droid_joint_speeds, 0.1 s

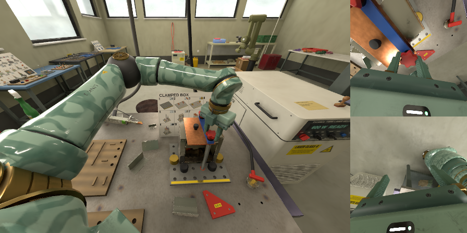R joints 49 120 -53 129 -101 84 -74, 267 -480 251, -1 0 -100, -91 42 1, 110. L joints 114 26 -105 93 -106 98 18, 509 107 269, 0 0 -100, -27 -96 0, 39. Torso joints 309. Base. Head 33 37. Camera 151 47 609, 67 44 -60, 55 -84 0

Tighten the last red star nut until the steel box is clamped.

[0.00, 0.00, 0.00, 0.00, 0.00, 0.00, 0.00, 0.00, 0.06, 0.00, -0.09, 0.01, 0.13, -0.13, -1.99, 0.73, 0.000, 0.000, 0.000, 0.00, 0.00, 0.00]
